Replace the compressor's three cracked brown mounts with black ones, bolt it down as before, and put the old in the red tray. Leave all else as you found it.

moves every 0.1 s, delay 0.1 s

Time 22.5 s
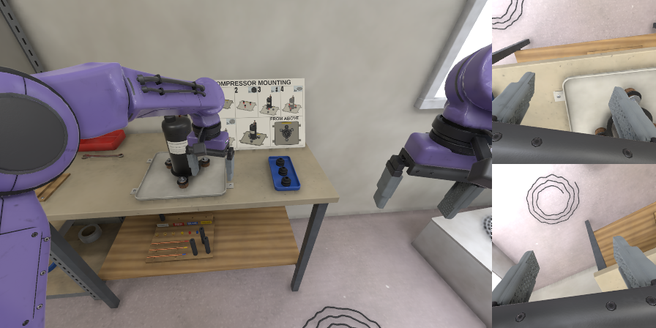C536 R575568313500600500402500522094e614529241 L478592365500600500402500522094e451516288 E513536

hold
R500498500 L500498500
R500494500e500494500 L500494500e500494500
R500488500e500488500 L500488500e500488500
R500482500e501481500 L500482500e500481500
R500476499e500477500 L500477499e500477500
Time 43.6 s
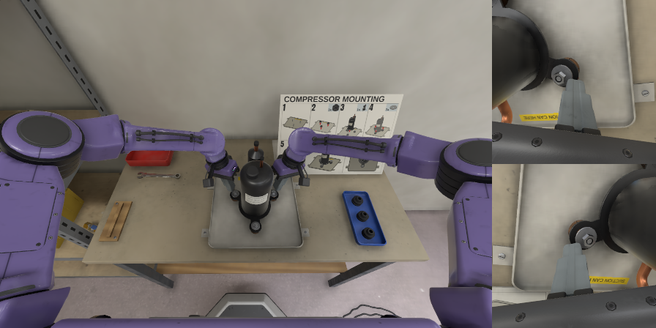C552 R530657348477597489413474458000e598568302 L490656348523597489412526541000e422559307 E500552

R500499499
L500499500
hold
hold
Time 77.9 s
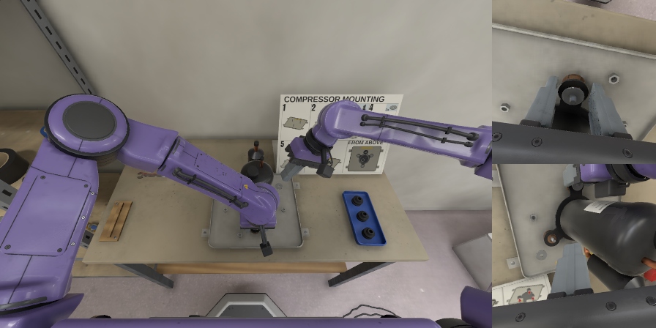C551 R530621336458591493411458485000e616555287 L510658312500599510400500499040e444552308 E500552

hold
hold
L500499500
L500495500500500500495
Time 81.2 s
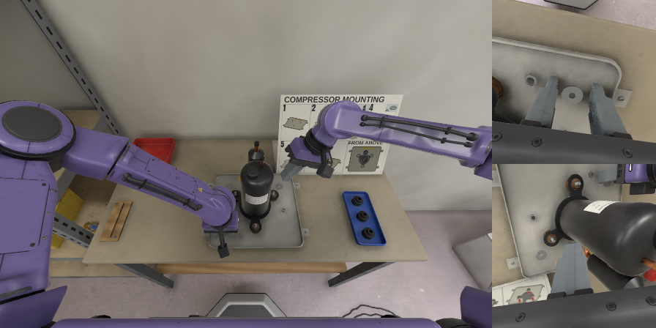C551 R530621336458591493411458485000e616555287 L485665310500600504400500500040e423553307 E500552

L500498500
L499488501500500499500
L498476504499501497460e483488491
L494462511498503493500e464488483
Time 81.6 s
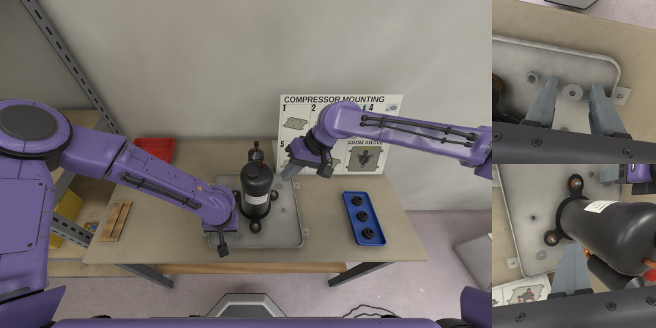C551 R530621336458591493411458485000e616555286 L484661310501600503400501500022e420551305 E500552

L492453520497505488500e448492475
L493448528497506484500e445498471
L498446533497507482500e453503473
L506447536497507482500e468507481
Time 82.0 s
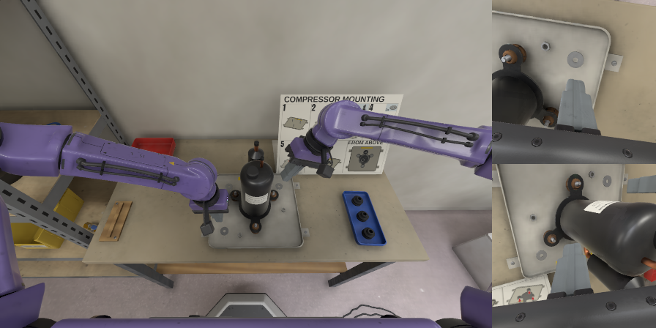C551 R530621336458591493411458485000e616555287 L482642319519598499402519507000e402549296 E500552

L514449536497506483500e483507490
L518457533498505486500e495508499
L518465529498504489500
L514475522499503492500
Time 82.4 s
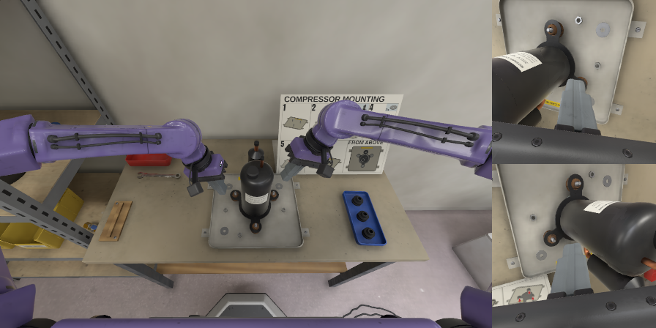C551 R530621336458591493411458485000e616555286 L487626332537593494408537512000e398551294 E500552

R499500500 L511483515500502494500
R493500500 L513491508500501496500
R486500500e493502508 L516496503
R483500499 L517500501
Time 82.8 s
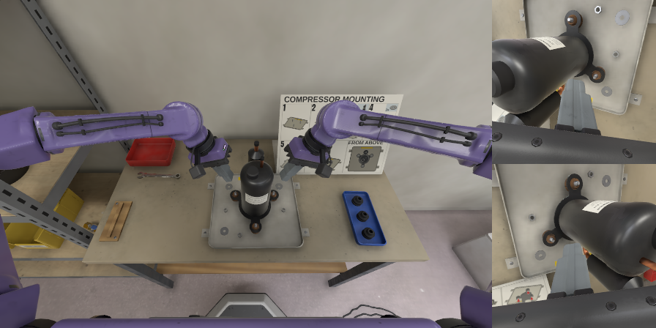C551 R528621336458591493411458485000e614555288 L493621336542591493411542514000e401552296 E500552

R485500499 L515501500
R488500499 L512500499
R490500499 L509499499
R492500499 L507499499
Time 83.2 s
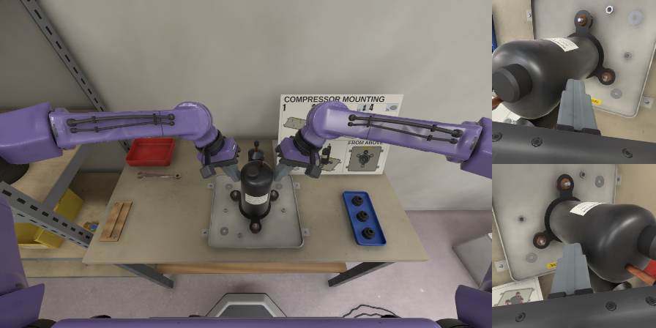C551 R523621336459591493410458485000e612555290 L497621336541591493410542514000e404551298 E500552

R491500499 L510499499
R490500499
hold
hold
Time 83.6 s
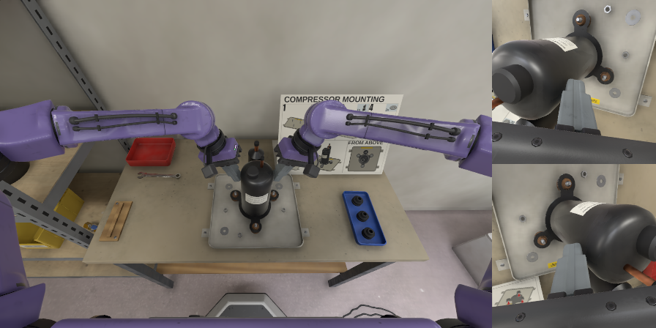C551 R523621336461592493410460485000e611554291 L497621336539592493409540514000e405550298 E500552

R490500498 L511499498
R489499498 L512499498
R489495497 L512495497
R489490496 L512490496
R488485495 L512485495
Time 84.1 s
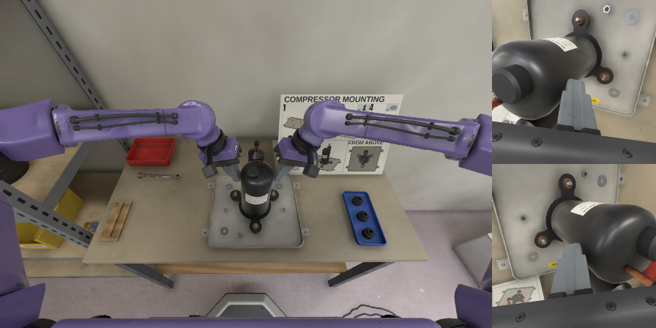C552 R523621335462592493409461485000e611553290 L497621335538592493409539514000e405549298 E500552

R488480495 L512479495e500498499
R488472495 L512472494e499496498
R488466494 L512466494e498494497
R487464494 L510464494e497493496
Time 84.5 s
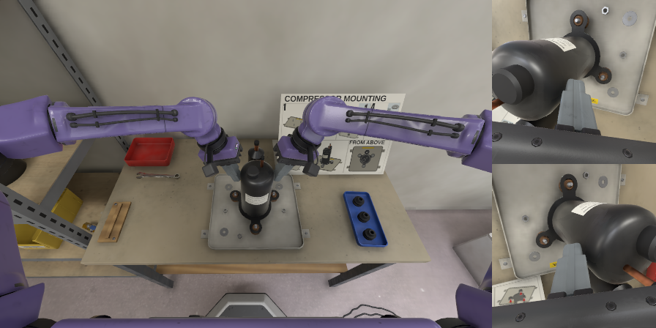C552 R523618334463593492409462485000e610550288 L496618333536593492408537514000e405547295 E500552

R484468493 L508466494e494494494
R477474493 L500472493e488498491
R468480492 L492478492e481501488
R461484489 L484484490e476504485
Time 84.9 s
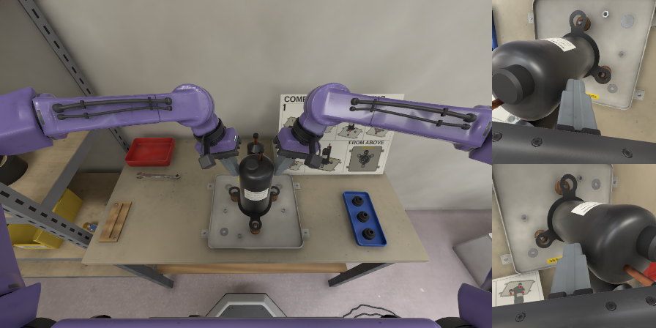C552 R521612333463593492409463485000e608548289 L494612333536593492408537514000e402545293 E500552

R458485488 L481485489e474505483
R457486487 L481486487e474508482
R459486487 L482486487
R459485488 L482487488
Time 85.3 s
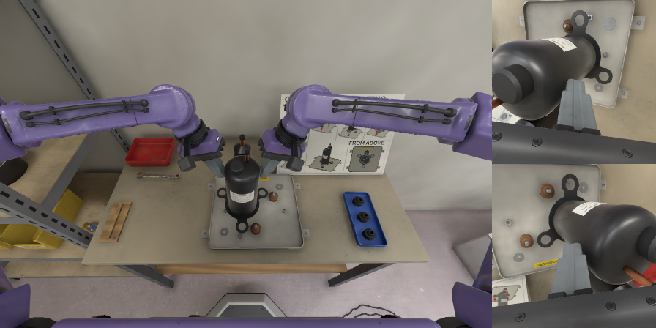C552 R510612331464593492408463485000e601545293 L484611331537593492408537514000e394547287 E500552

R460485488e482498510 L483488489
R461485489 L484488489
R463485489 L486488489
R467485490 L490487490
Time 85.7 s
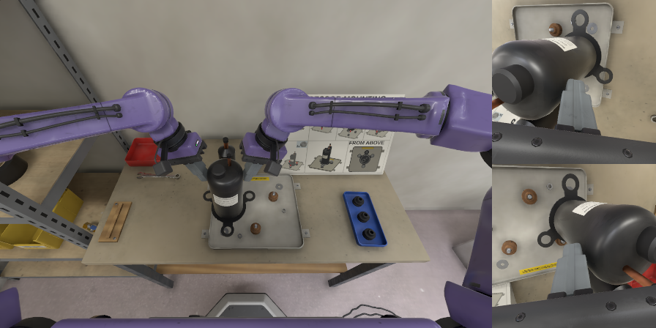C552 R500612328464593492408463485000e594543297 L473612328537593493408538514000e386550280 E500552

R471485491 L494487491
R476485492 L499487492
R480485493 L503487493
R483485494 L506487494
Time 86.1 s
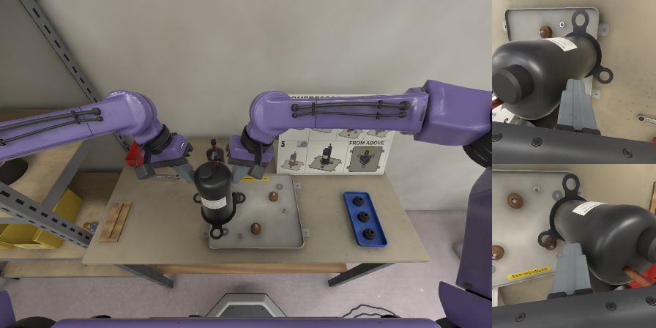C552 R494612327464593492408463485000e589542299 L467612327537593492408538514000e383551276 E500552

R485484495 L507487494
R486485495
hold
hold
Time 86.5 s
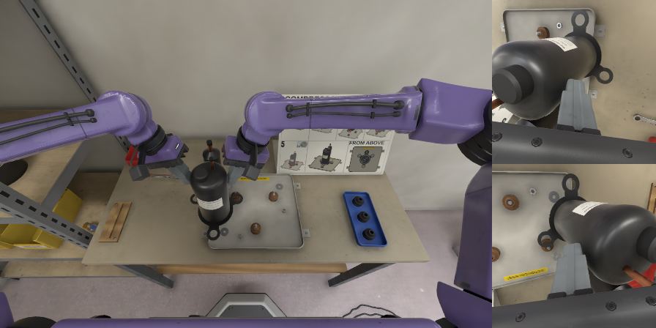C552 R492612326464593492408463485000e588542299 L465612326537593493408538514000e382551275 E500552

hold
R484485494 L507487494
R478485493e493503504 L500488493
R470485491e488502505 L492488491
